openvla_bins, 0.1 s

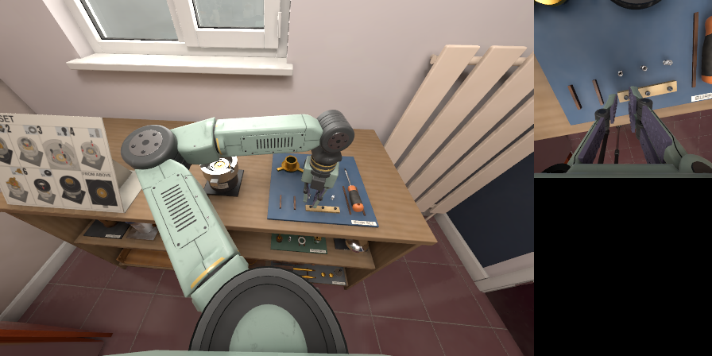R 140 64 563, 0 67 75, 95 23 -20, 18. Base. Camera 521, 0 -67 -74

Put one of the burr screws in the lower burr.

128 129 128 128 128 128 38 128 128 128
